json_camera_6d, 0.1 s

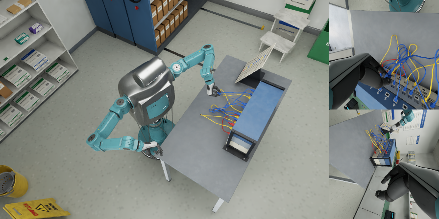R -39 284 1401, 47 81 35, 78 -57 26, 14, tips 15 26 124, 15 68 126, 6 44 74. L 405 -121 1726, 85 25 46, 41 -87 -26, 1, tips 16 -36 125, 16 -59 126, 6 -45 63. Base. Camera 2526, -9 -52 -85
{"right": {"position": [-0.039, 0.284, 1.401], "rotation": [-0.405, -0.154, 0.901, 0.783, -0.567, 0.255], "gripper": 0.014, "thumb": [0.015, 0.026, 0.124], "index": [0.015, 0.068, 0.126], "middle": [0.006, 0.044, 0.074]}, "left": {"position": [0.405, -0.121, 1.726], "rotation": [-0.339, -0.413, 0.846, 0.406, -0.875, -0.264], "gripper": 0.001, "thumb": [0.016, -0.036, 0.125], "index": [0.016, -0.059, 0.126], "middle": [0.006, -0.045, 0.063]}, "base": [0.000, 0.000, 0.000]}

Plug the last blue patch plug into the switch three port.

{"right": {"position": [-0.039, 0.284, 1.401], "rotation": [-0.405, -0.154, 0.901, 0.783, -0.567, 0.255], "gripper": 0.014, "thumb": [0.016, 0.027, 0.124], "index": [0.015, 0.067, 0.125], "middle": [0.006, 0.044, 0.074]}, "left": {"position": [0.427, -0.127, 1.732], "rotation": [-0.274, -0.460, 0.845, 0.320, -0.872, -0.371], "gripper": 0.000, "thumb": [0.017, -0.049, 0.120], "index": [0.018, -0.045, 0.121], "middle": [0.006, -0.045, 0.063]}, "base": [0.000, 0.000, 0.000]}
